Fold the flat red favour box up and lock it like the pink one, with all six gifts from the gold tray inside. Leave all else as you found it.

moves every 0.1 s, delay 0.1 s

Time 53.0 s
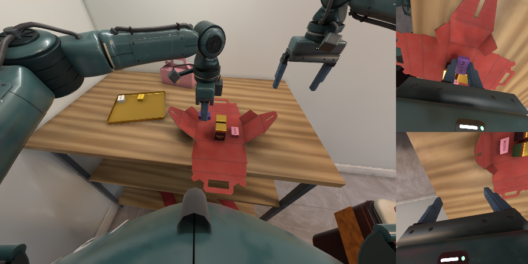C547 R573557352500600500401500513098e611515289 L505580343500600500508500600026e438524311 E499546

L499528500e501513502
L500520501
L500510501
L500503500
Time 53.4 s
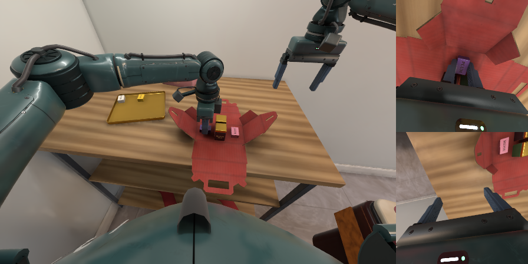C547 R573558352500600500401500513098e611515289 L506593342499600499511501599026e438531312 E499546

hold
hold
L500501500500500499509
hold
L500500500500500500500
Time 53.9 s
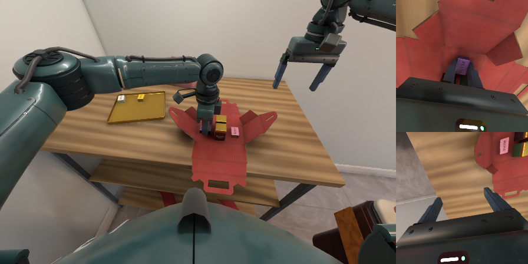C547 R573558352500600500401500513098e611515289 L506594342500600500511500599029e438531312 E499546

hold
L500493500
L499483500
L499472500
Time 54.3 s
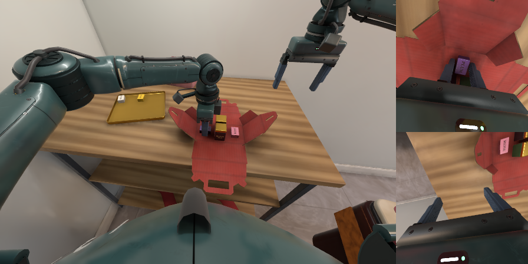C547 R573558352500600500401500513098e611515289 L506594342500600500511500599035e438531312 E499546

L500464500
L498459501501501500500
L494457504501505501500e499476495
L485461510502509502500
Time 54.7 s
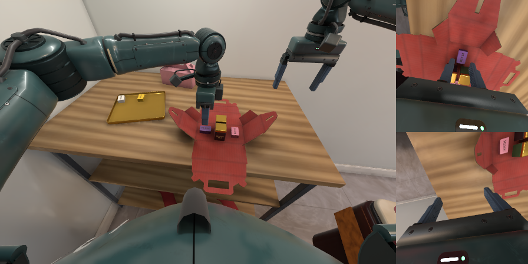C547 R573558352500600500401500513098e611515289 L506578343500600500512500599035e437524311 E499546

L474469518503514503500
L466481524503518504507
L462492527504518504500
L461498528504518504500
